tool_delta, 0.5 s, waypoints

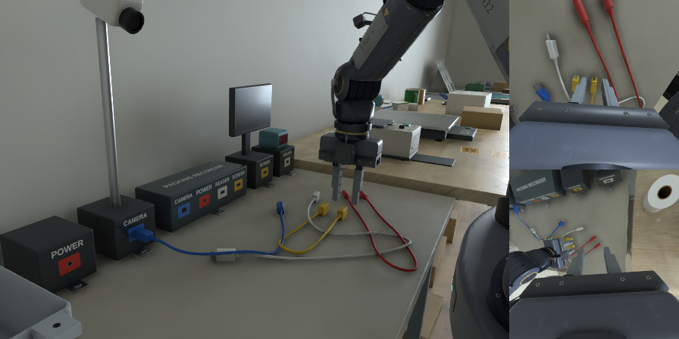R 266 77 959, -35 92 -18, 49 34 80, 36. L 190 279 766, 0 100 0, 88 0 -48, 28. Base. Camera 322, 1 29 96, 100 -2 0

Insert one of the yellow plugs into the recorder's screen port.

R500500500500500500501 L501500527500500502472 B500500500
